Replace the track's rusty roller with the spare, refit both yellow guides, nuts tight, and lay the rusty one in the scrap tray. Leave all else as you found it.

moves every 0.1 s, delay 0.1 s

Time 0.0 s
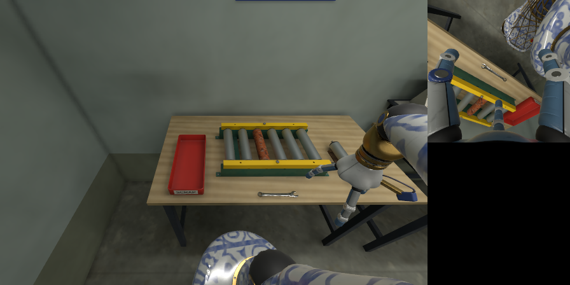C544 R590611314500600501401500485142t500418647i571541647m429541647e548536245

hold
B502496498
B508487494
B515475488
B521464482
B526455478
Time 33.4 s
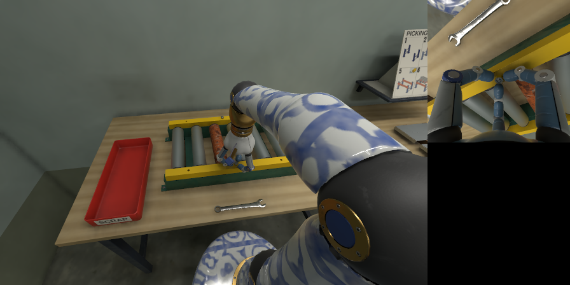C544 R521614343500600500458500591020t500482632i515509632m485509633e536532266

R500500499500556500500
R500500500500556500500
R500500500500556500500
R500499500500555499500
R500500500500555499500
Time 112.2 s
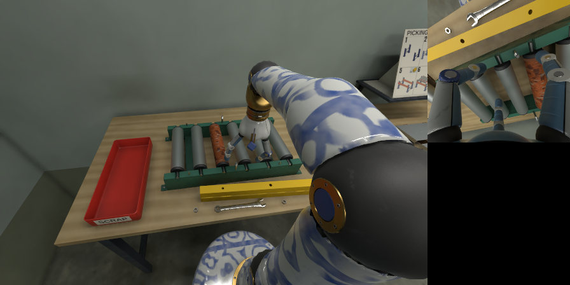C544 R528606352501600499420501560109t500467646i566538647m434538647e535533275

R465502539501462501500
R467502537501464501500
R470502533501467501500
R477501525501474501500
R484501517501482501500
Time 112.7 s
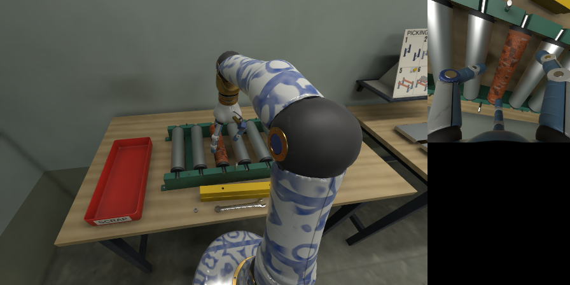C544 R512606370500600499400500503109t500467646i566538647m434538647e531536292

R492500509501491501500
R497500503
R500500500501500500500
R500500500
R500501500
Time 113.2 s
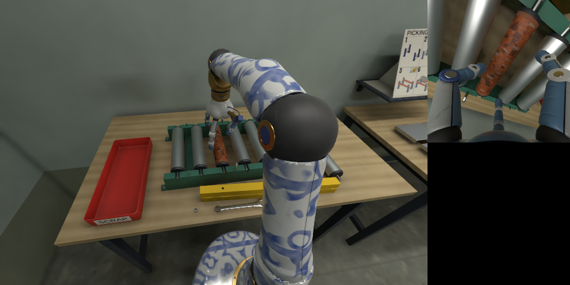C544 R507607375500600500401500486109t500467646i566538647m434538647e530538297

R500509500
R500518500
R500523500
R500523500
R501521500
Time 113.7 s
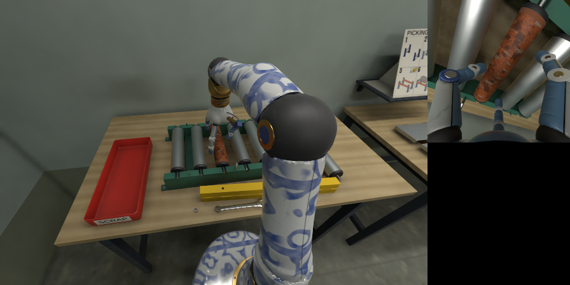C544 R507615375500600500401500486109t500467646i566538647m434538647e530539298

R502518500
R504513500
R505507501
R503503500
hold
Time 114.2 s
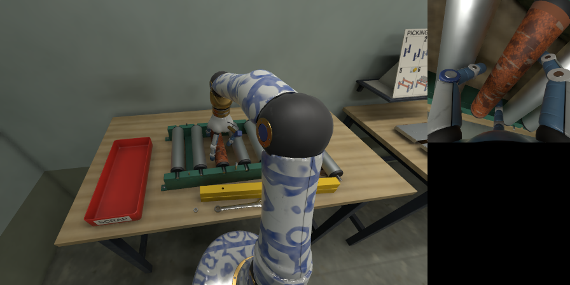C544 R509622375500600500401500486109t500467646i566539647m433539647e530539299

Rt500501500i500499500m501498500
Rt500502499m501497500
Rt500511499
Rt500512502m501496500
Ri499498500
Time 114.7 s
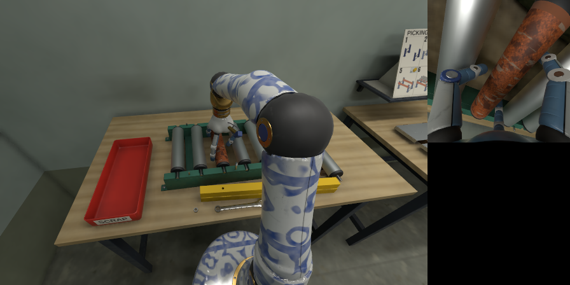C544 R509622375500600500401500486106t500471645i566539647m434539646e530539299

Ri499498499m502495501
Ri499497499m502495502
hold
R501500500i500497501m502494503
hold
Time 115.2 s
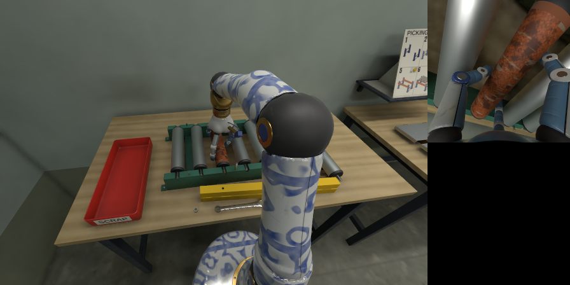C544 R509622375500600500401500486101t500478648i566538645m434539647e530539299

hold
hold
hold
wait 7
Rt500516498i500500501m500500498
Rm498501497
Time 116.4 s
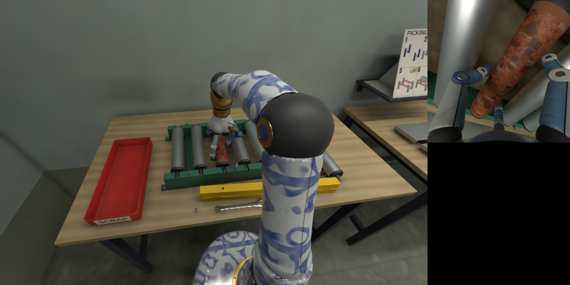C544 R509622375500600501401500486100t500479649i566539646m434539647e530539299

Ri500499501m496501496
Ri499495502m498496498
Ri498491502m499492501
Ri497488501m501488503
hold
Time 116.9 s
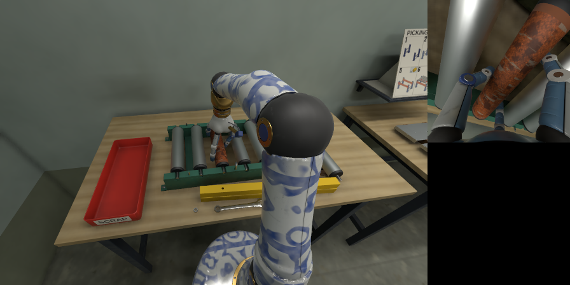C544 R509622375500600500401500486100t500483651i567540647m432541644e530539299

hold
Ri499498501m502497503
Ri499498501m504496503
Ri498497502m506494504
Ri497494503m507491505
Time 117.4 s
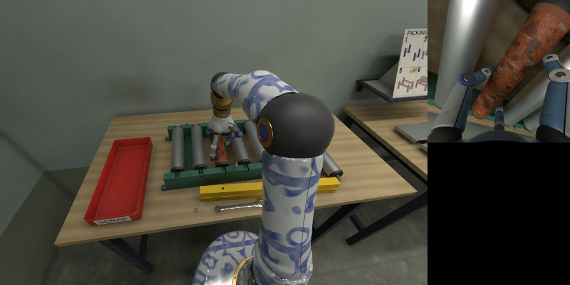C544 R509622375500600501401500486101t500483651i567541646m433541646e530539299

R500498500i497491503m508488504
R500489500i496489503m509485504
R500477500
R499464500
R495457498
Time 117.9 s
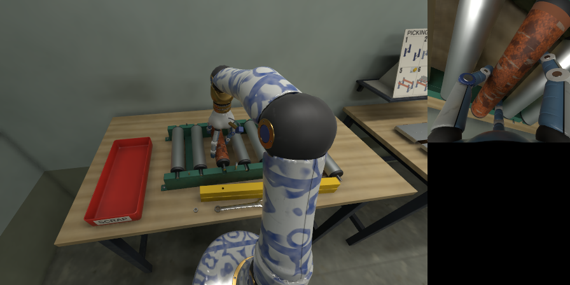C544 R509613375500600500401500486099t500480652i567538647m434538648e530538297

R477469492
R459486486
R449495484
R448498483
R448500482
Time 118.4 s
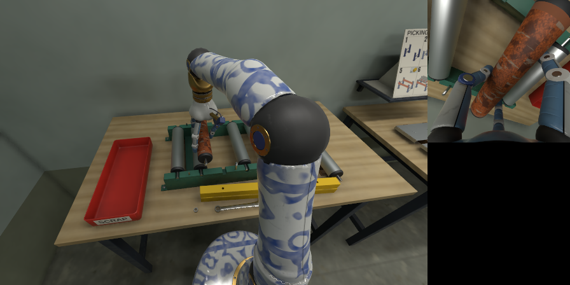C544 R488605368500600501401500486099t500480652i567538648m434537648e525538296

R448500482
R449498482
R449499482
R448499483
R448499483
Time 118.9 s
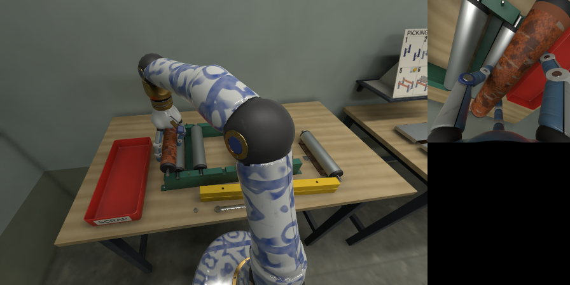C544 R463605359500600500401500486099t500480652i567538648m434537648e518541298

R449499483
R449499482
R449499482
R450501483500500500500
R456510485
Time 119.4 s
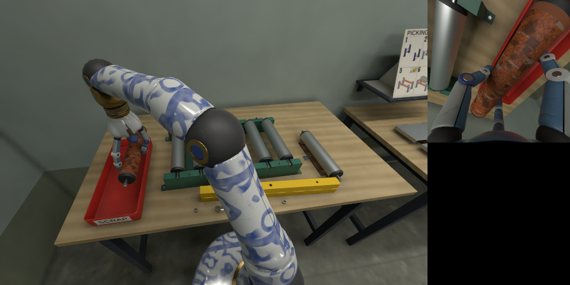C544 R432605349501600500401501487099t500480652i567538648m434537648e499551304

R466520488
R481522493
R494519498
R500511500
hold
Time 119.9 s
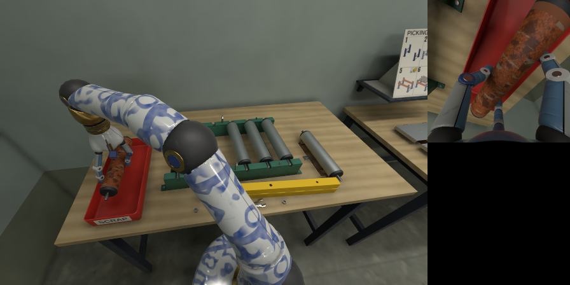C544 R422615346501600500401501487099t500480652i567538648m434537648e492556305

hold
hold
R501507500
R501517500
R501523500
R501524500
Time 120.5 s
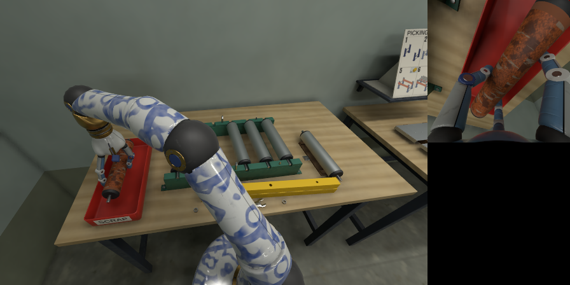C544 R422621346500600500401500486099t500480652i567538648m434537648e493555306

R501520500
R500514499
R500510499
R500509500
hold
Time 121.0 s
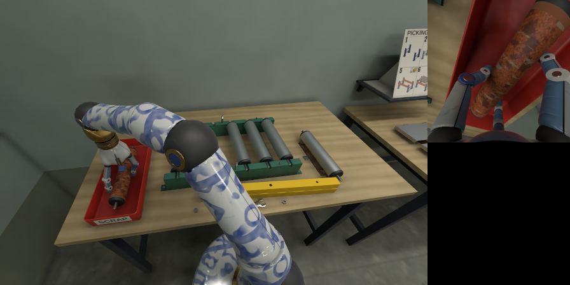C544 R422630346500600500401500486099t500480652i567538648m434537648e492556307

hold
R500503500
hold
Rt500498499i499500499m500500501
Rt500490497i500501497m499500500
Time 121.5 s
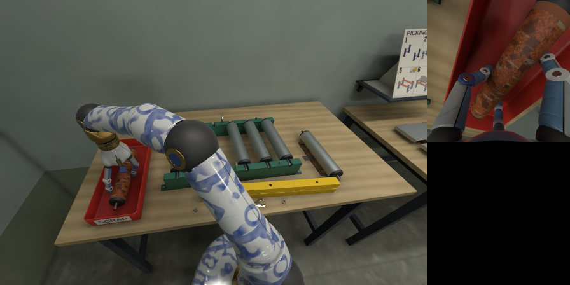C544 R422631346500600500401500486098t500480652i566538648m435537648e492556307

Rt500490497i502502497
Rt500490496i502502497m500500499
R501501500t500485497i501500500
Rt500491499i499499502m500501499
R500500500t500498500m499501499
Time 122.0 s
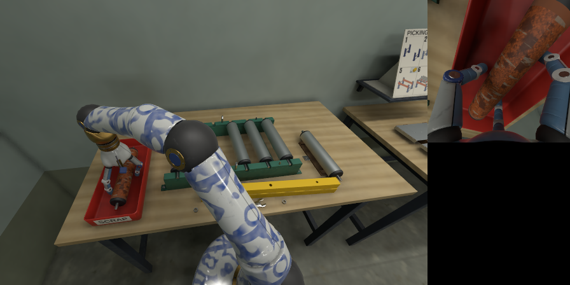C544 R423632346500600500401500486111t500463647i567539645m435537648e492556307

Rt500504500
hold
hold
R497492500t500501500
R495483499
